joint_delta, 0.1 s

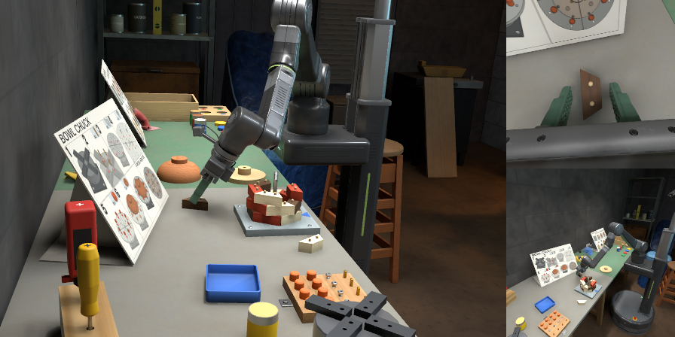R joints -62 66 70 -42 48 -69, 497 488 37, 47 -17 -87, -33 -94 1, 48. Torso joints 475. Base. Camera 659 1884 527, -21 -94 -28, -98 20 5

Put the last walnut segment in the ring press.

R504512507483480521500
